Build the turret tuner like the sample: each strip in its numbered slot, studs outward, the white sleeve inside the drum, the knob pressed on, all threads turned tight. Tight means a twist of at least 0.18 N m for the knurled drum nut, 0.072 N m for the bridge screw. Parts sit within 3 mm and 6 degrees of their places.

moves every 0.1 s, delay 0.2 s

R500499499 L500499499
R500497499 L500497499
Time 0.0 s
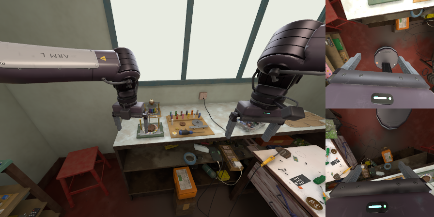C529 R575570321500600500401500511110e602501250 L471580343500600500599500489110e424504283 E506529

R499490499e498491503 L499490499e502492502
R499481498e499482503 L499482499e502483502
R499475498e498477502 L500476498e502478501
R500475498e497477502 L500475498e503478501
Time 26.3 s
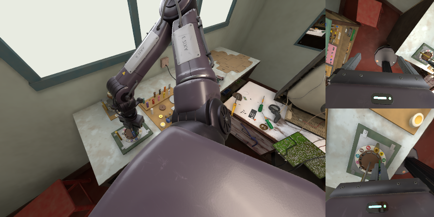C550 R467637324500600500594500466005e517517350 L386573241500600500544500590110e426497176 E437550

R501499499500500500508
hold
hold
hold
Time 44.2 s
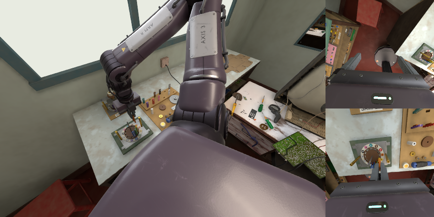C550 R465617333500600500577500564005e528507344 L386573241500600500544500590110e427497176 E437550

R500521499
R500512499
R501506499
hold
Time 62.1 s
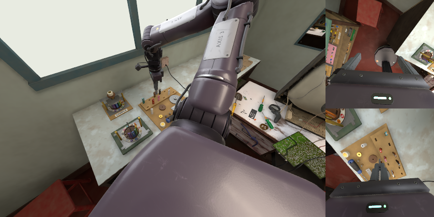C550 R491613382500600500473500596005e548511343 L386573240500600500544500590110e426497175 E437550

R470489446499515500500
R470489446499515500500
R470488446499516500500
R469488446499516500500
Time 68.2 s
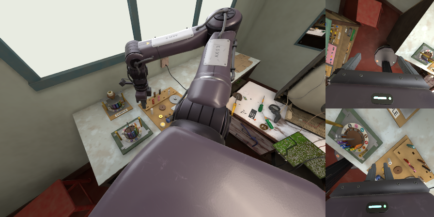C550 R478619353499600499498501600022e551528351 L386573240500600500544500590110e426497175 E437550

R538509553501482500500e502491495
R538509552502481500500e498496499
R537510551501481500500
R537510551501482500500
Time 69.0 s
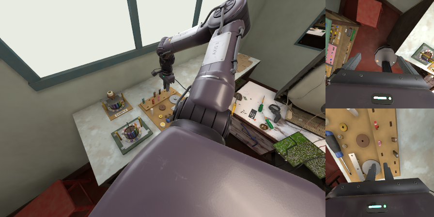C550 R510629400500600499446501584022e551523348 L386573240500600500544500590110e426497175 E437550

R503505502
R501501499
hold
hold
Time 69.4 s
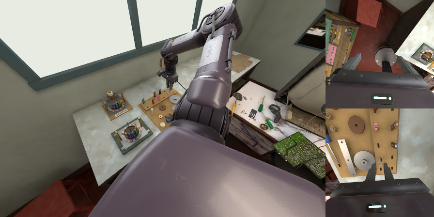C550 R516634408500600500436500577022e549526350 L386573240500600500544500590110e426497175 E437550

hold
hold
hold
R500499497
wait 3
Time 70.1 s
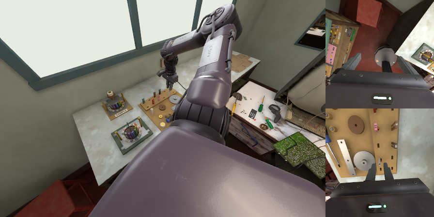C550 R516634408500600500436500577022e549527350 L386573240500600500544500590110e426497175 E437550

R501500498
R500503498
R500507497
R500509497
R499508498
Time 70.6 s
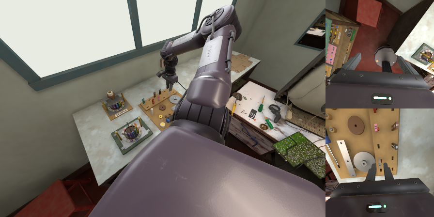C550 R516636408500600500436500577022e549527351 L386573240500600500544500590110e426497175 E437550

R499505498
R500502498500499500500
R500500498500499500478
hold
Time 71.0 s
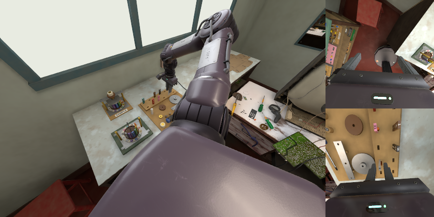C550 R515639408500600500436500577022e549529352 L386573240500600500544500590110e426497175 E437550

hold
hold
hold
hold
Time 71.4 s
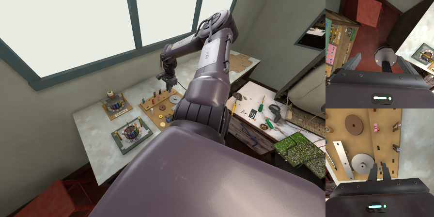C550 R515640408500600500436501577007e549530352 L386573240500600500544500590110e426497175 E437550

R501498498
R501496498
R501493498
R501484498
R500475496501501500500
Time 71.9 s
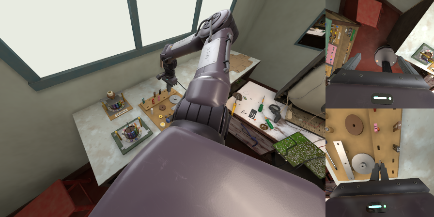C550 R515639408500600500436501577005e549529352 L386573240500600500544500590110e426497175 E437550

R495468489500505500500
R488466481500509500500
R479471470500514500500
R473478460500519500500
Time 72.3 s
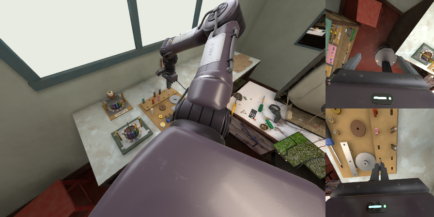C550 R514630406500600500438500579005e550523349 L386573240500600500544500590110e426497175 E437550

R468482455499523500500
R466485453499525500500
R465487451499525500500
R465486451500525500500e497502503
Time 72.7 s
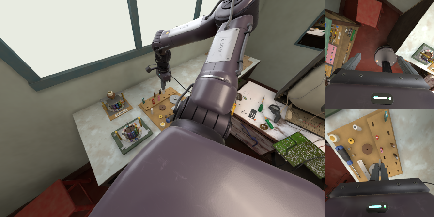C550 R502619391500600500462500592005e554518345 L386573240500600500544500590110e426497175 E437550

R465485451500525500500e489498504
R465486450499526500500e483496505
R465486451499526500500e477487502
R465486451500525501500e472483500
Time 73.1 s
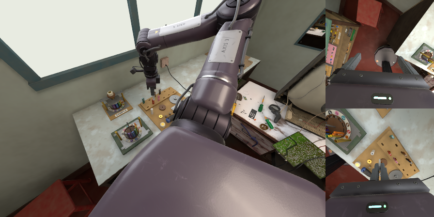C550 R487613370500600500498500600005e553519345 L386573240500600500544500590110e426497175 E437550

R465486450500525501500
R465486450499526500500
R464487451499526500500
R465488452499525500500e459488497
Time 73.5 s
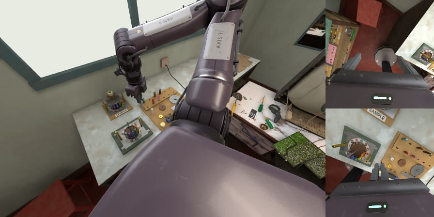C550 R472608349500600501536499593005e543513346 L386573240500600500544500590110e426497176 E437550

R468493456499522501500
R473500463499519501500
R481513474499513501500e468502500
R489526485499508500500e472515508
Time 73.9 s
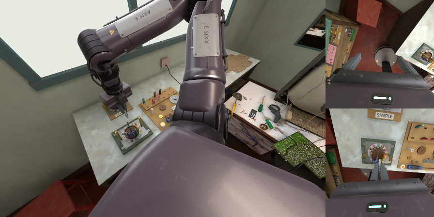C550 R457603329500600501567499574005e526507344 L386573241500600500544500590110e427497176 E437550

R495536494e477520511
R499540499500501501500
R501539500
R502535500
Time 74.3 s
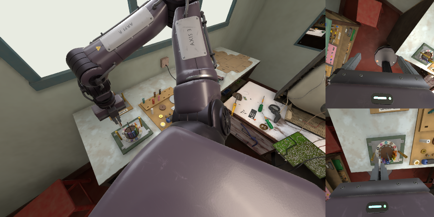C550 R451613321501600499576500564005e514511346 L386573241500600500544500590110e427497176 E437550

R501527499
R501520499
R501512500
R501505500
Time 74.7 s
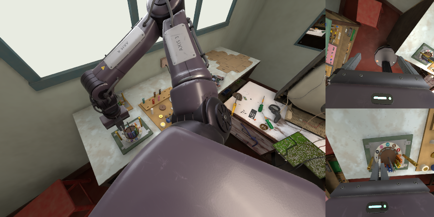C550 R451629321500600499577500564005e507517348 L386573240500600500544500590110e427497176 E437550

R500501499
hold
R501499499
hold
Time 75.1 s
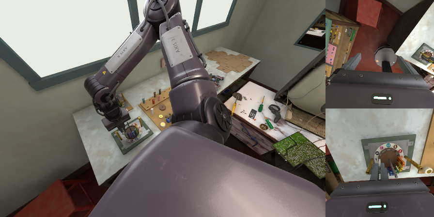C550 R451633321500600500577501564005e506519348 L386573240500600500544500590110e427497175 E437550

hold
hold
hold
R501500500
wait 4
R501500499501501499500
R501501500
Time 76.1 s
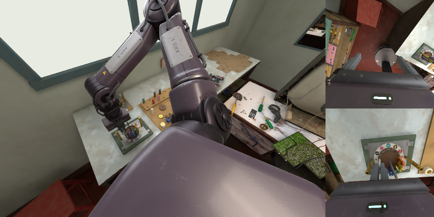C550 R451633321500600500577501564005e506519348 L386573240500600500544500590110e427497176 E437550

R500503499
R500504499
R501504500
R501504500
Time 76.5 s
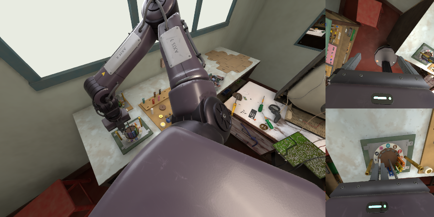C550 R451634321501600500577499564005e504519348 L386573240500600500544500590110e427497176 E437550

R501504499
R501503499
hold
hold
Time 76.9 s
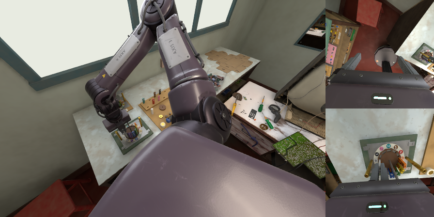C550 R451636321501600500577499564005e503520348 L386573240500600500544500590110e427497176 E437550

R501500500500500500510
R501500500500500500508
hold
hold
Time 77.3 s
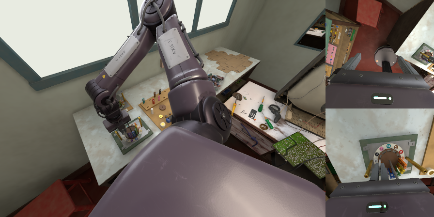C550 R451636321501600500577499564005e503520348 L386573240500600500544500590110e427497176 E437550

R501500499
R501496499
R501490499
R501479499
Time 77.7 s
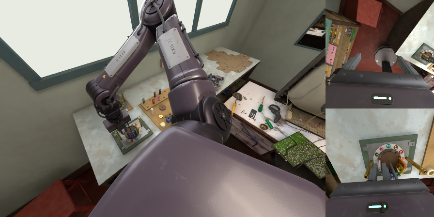C550 R451636321501600500577499564013e503520348 L386573240500600500544500590110e427497176 E437550

R501466499
R503459503500498500500e522487499
R507459510500496500500
R513471522500492500500
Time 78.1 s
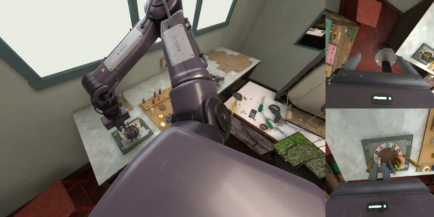C550 R451628321500600500577500564013e508516347 L386573240500600500544500590110e427496175 E437550

R519486534500487500509
R525499544499481500500
R528506550500476500500
R530510553500474500500
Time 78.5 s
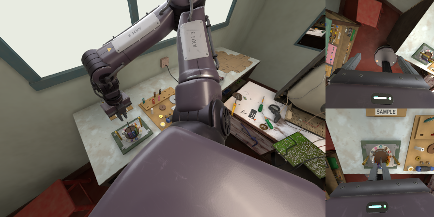C550 R456615331500600500569500573013e522514349 L386573241500600500544500590110e427497176 E437550

R530510552500472500500
R530510552501471500500
R529510553502471500500e517510501
R529510553501471500500
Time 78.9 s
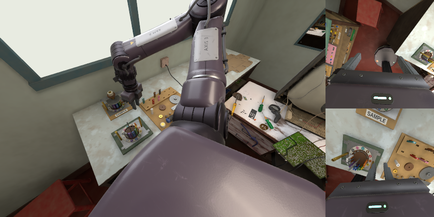C550 R468619353500600498536502593022e537520351 L386573240500600500544500590110e426497175 E437550

R530510553501471500500
R530509553501470500500
R530509552501470500500
R529509551501471500500
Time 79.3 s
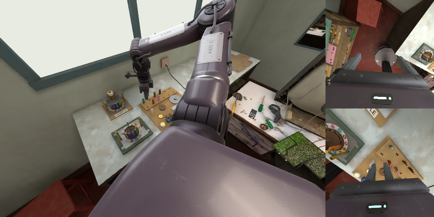C550 R479623374500600499499501600022e544523351 L386573240500600500544500590110e426497175 E437550

R528510549501472500500
R524511541501477500500
R518512531501482500500
R511511519501488500500
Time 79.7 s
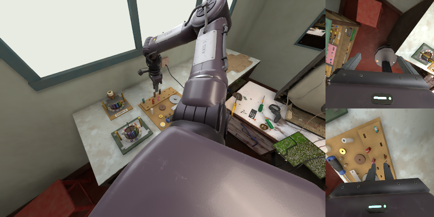C550 R492628397500600499456501590022e539522352 L386573240500600500544500590110e426497175 E437550

R505508508
R502503501501499500500
R501500498
R501499498
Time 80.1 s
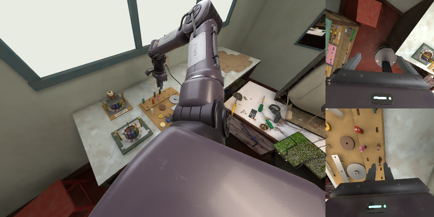C550 R498634410501600499436501577022e535525353 L386573240500600500544500590110e426497175 E437550

hold
hold
R501501498
R500503498500499501500
R500506497
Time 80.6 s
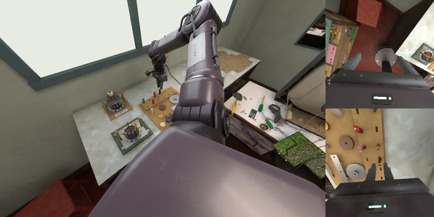C550 R498634410501600500436501577022e535525353 L386573240500600500544500590110e426497175 E437550

R500510497
R499510497
R499506498
R499502498
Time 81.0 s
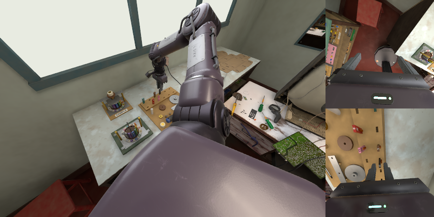C550 R498637410500600500436500577022e534527354 L386573240500600500544500590110e426497175 E437550

R501500498501500500478
R501500498
R501499498
hold
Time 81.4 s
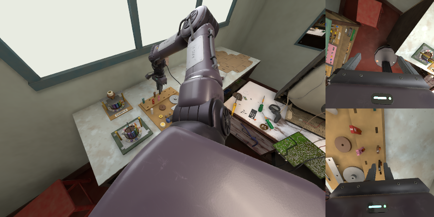C550 R498640409500600500436500577022e534528354 L386573240500600500544500590110e426497175 E437550

hold
hold
hold
R501497499
R501494499
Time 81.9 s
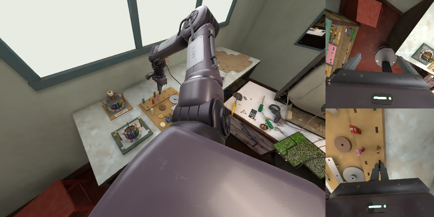C550 R498640409500600500436500577005e534528354 L386573240500600500544500590110e426497175 E437550

R501486498
R500476498
R498467494500503500500
R495461488499507500500e507484492
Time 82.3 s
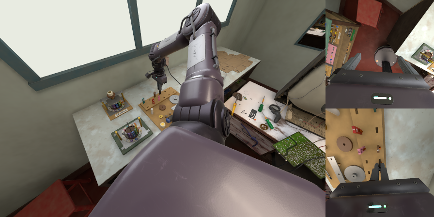C550 R498636409500600500436500577005e535526354 L386573240500600500544500590110e426497175 E437550

R489465477499515500500
R481474466500523500500
R476484456500531499500
R472490449499536500500
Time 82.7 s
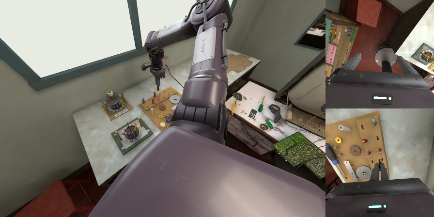C550 R495623405499600500445500584005e539520350 L386573240500600500544500590110e426497175 E437550

R470493446499538500500
R470493445499538500500
R470493445499538500500
R470493445500539500500
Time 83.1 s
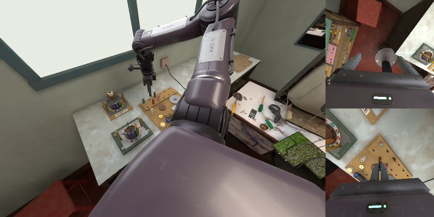C550 R481617381500600500501500600005e544520349 L386573240500600500544500590110e426497175 E437550

R470494446500540500500
R470494446499539500500
R470493446499539500500
R470493445499539500500
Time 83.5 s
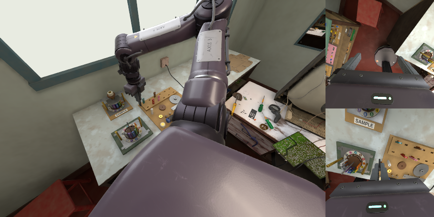C550 R469615360500600501550499587005e539520351 L386573240500600500544500590110e426497175 E437550

R471496447499537501500
R473500452499534500500
R479509463499527500500
R486520474500519500500
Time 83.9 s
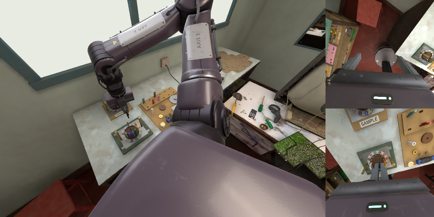C550 R455613335500600500591500540005e525515350 L386573241500600500544500590110e427497176 E437550

R493529486500511501500
R497533495
R500530500
R501523500e489513504
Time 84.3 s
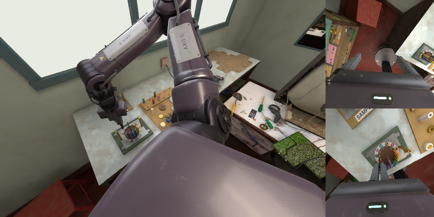C550 R450621326500600500598500518005e512516349 L386573241500600500544500590110e427497176 E437550

R501514500
R501507500
hold
R501500499
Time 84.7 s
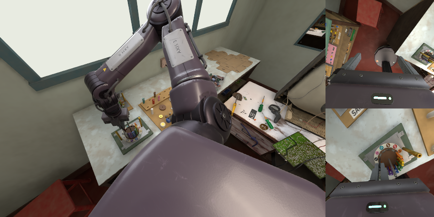C550 R450632325500600500599500517005e508521350 L386573240500600500544500590110e427497175 E437550

hold
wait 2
R500499499500500499500
R500500499
R500502499
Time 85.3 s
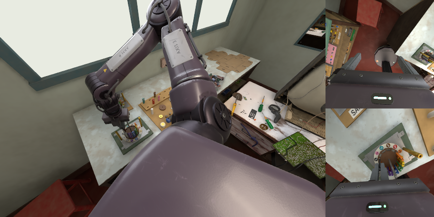C550 R450633325500600500599500517005e507521350 L386573240500600500544500590110e427497176 E437550

R501504499
R501504499501500500500
R501504499
R501504499
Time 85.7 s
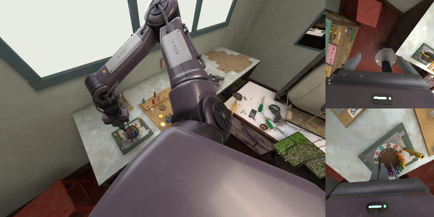C550 R450634325501600500599500517005e506521350 L386573240500600500544500590110e427497176 E437550

R501504500
R501503500
hold
hold
